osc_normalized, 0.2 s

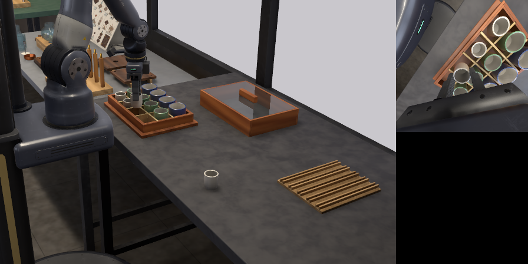R 312 73 104, 1 0 -100, 53 85 0, 37. Base. Camera -392 -1458 790, 47 76 -44, 86 -52 3

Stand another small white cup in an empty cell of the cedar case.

[-0.003, -0.003, -0.015, 0.000, 0.000, 0.000, 0.48, 0.000, 0.000, 0.000]
